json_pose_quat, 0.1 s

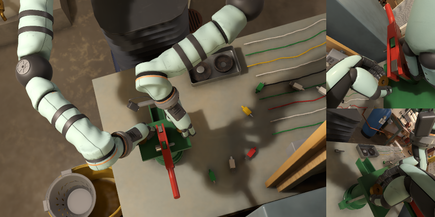R 572 -105 221, 0 0 -100, -39 92 0, 21, tips 13 22 104, 20 56 105, 5 56 105. L 573 7 220, 0 0 -100, -87 -50 0, 21, tips 13 -22 105, 20 -55 105, 5 -56 105. Base. Camera 879 -21 1303, -33 0 -94, 26 96 -9
{"right": {"position": [0.572, -0.105, 0.221], "rotation": [0.000, 0.199, -0.980, -0.002], "gripper": 0.021, "thumb": [0.013, 0.022, 0.104], "index": [0.020, 0.056, 0.105], "middle": [0.005, 0.056, 0.105]}, "left": {"position": [0.573, 0.007, 0.220], "rotation": [0.002, -0.865, 0.502, 0.000], "gripper": 0.021, "thumb": [0.013, -0.022, 0.105], "index": [0.020, -0.055, 0.105], "middle": [0.005, -0.056, 0.105]}, "base": [0.000, 0.000, 0.000]}

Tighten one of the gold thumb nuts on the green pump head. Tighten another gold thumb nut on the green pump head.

{"right": {"position": [0.571, -0.104, 0.222], "gripper": 0.007, "thumb": [0.013, 0.029, 0.102], "index": [0.020, 0.053, 0.104], "middle": [0.006, 0.053, 0.104]}, "left": {"position": [0.572, 0.007, 0.221], "gripper": 0.007, "thumb": [0.012, -0.026, 0.104], "index": [0.020, -0.054, 0.104], "middle": [0.005, -0.054, 0.104]}}
